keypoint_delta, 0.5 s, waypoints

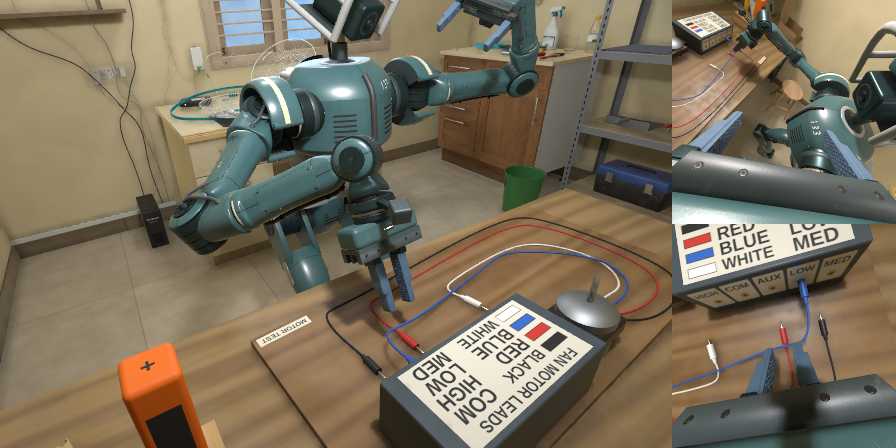R 73 379 455, 24 91 -35, -82 0 -58, 26. L 277 76 964, -68 56 -48, -70 -31 64, 110. Base. Camera 460, -2 49 87, 100 4 0

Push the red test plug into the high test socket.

R517542478497501498505501504 B500500500
